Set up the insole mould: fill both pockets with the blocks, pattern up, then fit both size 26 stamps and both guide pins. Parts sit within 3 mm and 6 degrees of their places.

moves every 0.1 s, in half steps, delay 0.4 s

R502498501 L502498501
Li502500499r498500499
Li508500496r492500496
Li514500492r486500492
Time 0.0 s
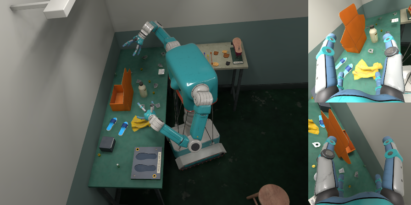C550 R413795623429562467463507593126t500427623i572500623m500572623r428500623e460803698 L435838508456532584576463554126t500573623i573500623m500427623r427500623e513866450

Li519500488r481500488
Li514500491r486500491
Li511500492r489500492
Li505500496r495500496
Li504500497r496500497
Lt500499500m500501500
L510502507497498497500t500491500m500509500
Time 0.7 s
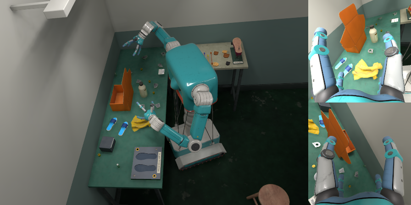C550 R413795623429562467463507593126t500427623i572500623m500572623r428500623e460803698 L436838508456532584576463554126t500573623i592500612m500427623r408500612e514866450

L527512519496498489500t500488500m500512500
L546524534492494479500t500489500m500511500
L559534549486490469500t500492500m500511500
L563540560482486459500t500494500m500511500e494502504
L560542565479480451500t500495500m500511500e467500515
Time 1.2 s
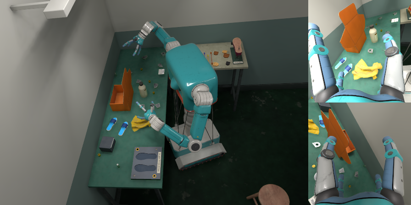C550 R413795623429562467463507593126t500427623i572500623m500572623r428500623e460803698 L438840510457535583574461555116t500565624i597500608m500435624r403500608e515866450

L548540568473476448500t500495500m500509500e436496530
L534540569471472447500t500494500m500504500e411494549
R500498500 L522540572471466449500t500493500m500503500e394480555
L510540575469464453500t500499500i499500501m500507500r501500501e383458550
L498544576467462456500t500489499i497500502m500524496r503500502e383440554
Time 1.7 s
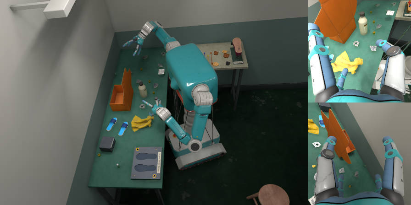C550 R413795623429562467463507593126t500427623i572500623m500572623r428500623e460803698 L453850524463561570550449570092t500555624i597500608m500449623r403500608e509867453

L491550577466460460500t500498500i499500500m500500499r501500500e391436564
L483556576466458464500t500498500i501500499m500494500r499500499e406436576
L478562576467460467500t500501500m500489501e420438582
L480564563469464472500t500501500e440444578
L483562547473472481500m500498500e459454565
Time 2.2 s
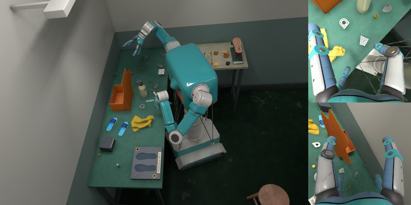C550 R413795623429562467463507593126t500427623i572500623m500572623r428500623e460803698 L456863543480591537502463593067t500545623i594500610m500465622r405500610e479855469

L488552530482480487500e474464543
L493538515490486493500e486482525
L497522505495492496500
L502508501
L502500501500500500500
